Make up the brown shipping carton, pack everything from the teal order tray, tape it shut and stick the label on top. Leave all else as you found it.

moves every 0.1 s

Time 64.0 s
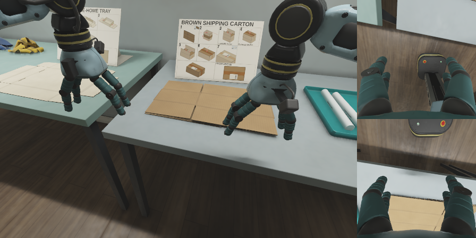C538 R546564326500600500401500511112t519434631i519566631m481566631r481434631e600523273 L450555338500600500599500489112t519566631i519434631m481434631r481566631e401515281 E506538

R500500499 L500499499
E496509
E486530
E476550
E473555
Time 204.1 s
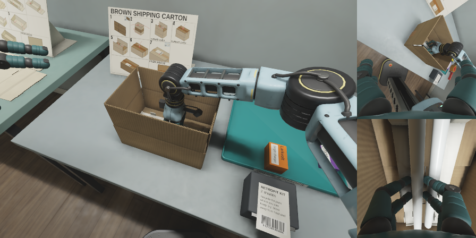C551 R497627344499600502466501406021t519483630i519520631m481520631r481483628e562554307 L425553313547582533578444528112t519587618i519414619m481412618r481588618e372550238 E500552

Rt500495500i500503500m500503500r500495502
hold
hold
R501500498r500498501
R501498499
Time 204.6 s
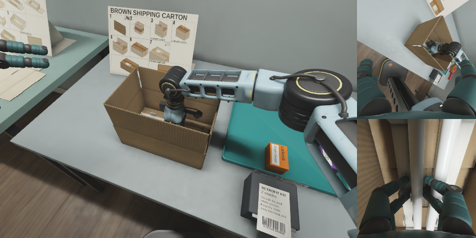C551 R497629344500600500466500406027t519479630i519522631m481521631r481480630e561555306 L425553313547582533578444528112t519587618i519414619m481412618r481588618e372550237 E500552

R501488499m500502499
R501474499r500498500
R501453499m500502500
R501436498t500499501e506467499
R501421498500500501500t500498501i500501500r500499500
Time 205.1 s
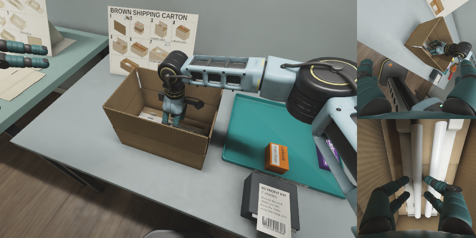C551 R497615344500600501466500406028t519478631i519522631m481524631r481478631e563549306 L425553313547582533578444528112t519587618i519414619m481412618r481588618e372550237 E500552

R500412497501500502500
R500408496501500503500
R502408494501498503500t500493500i500507500m500506500r500493500
R513415489502493502500t500490500i500510500m500509500r500490500
R529426484503485500500t500495500i500506500m500505500r500494500
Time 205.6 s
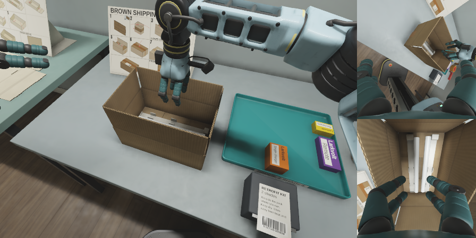C551 R498581342496600503469502405043t519470631i519529631m481529631r481471631e567533304 L425553313547582533578444528112t519587618i519414619m481412618r481588618e372550237 E500552

R551449478504474497500t500487500i500514500m500514500r500486500
R569471472504464495500t500488500i500512500m500513500r500487500
R582488469503458493500
R587497467501455492500i500505500m500505500r500495500
R587507467499454491500
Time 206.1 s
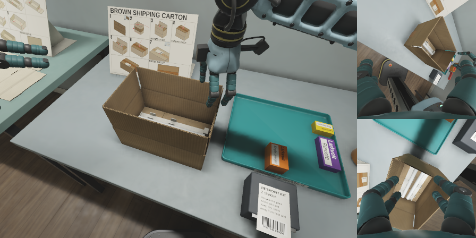C551 R525571332500600508518507402067t519458631i519542631m481542631r481458631e590530295 L425553313547582533578444528112t519587618i519414619m481412618r481588618e372550237 E500552

R585517467498454492500e566518457
R581531469496456493500
R578543470495458495500
R575551471495459497500
R573554472495460498500
